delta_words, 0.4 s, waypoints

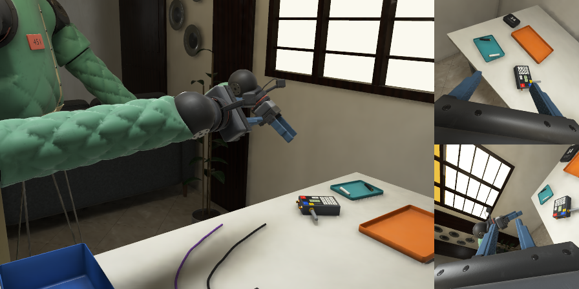R 84 187 889, 62 12 78, 45 76 -47, 35. L 224 306 1134, 69 67 -29, -29 -12 -95, 95. Camera 1283, 1 29 96, 100 -2 0

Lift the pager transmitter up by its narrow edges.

R away 7 tipaway 25 cw 4 tipleft 31 L right 22 down 47 near 79 tipaway 6 ccw 10 tipleft 10
